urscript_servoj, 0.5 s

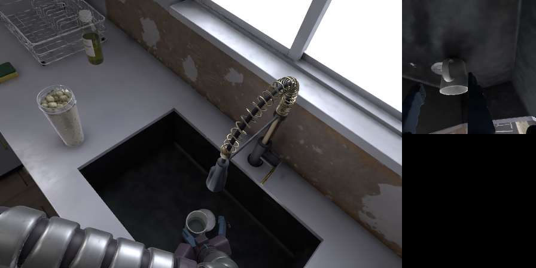R joints 13 35 21 0 41 34 -125, 605 -261 777, 20 60 -77, -94 34 2, 116. Torso joints 227. Camera 372 -403 1714, 48 35 -80, 70 -70 12
servoj([0.2307, 0.6124, 0.3622, 0.0009, 0.7205, 0.5975, -2.1881])
rq_move(0)
set_torso([0.227])

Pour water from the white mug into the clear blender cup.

servoj([0.3748, 0.5855, 0.2378, 0.0649, 0.6540, 0.5131, -2.2311])
set_torso([0.228])
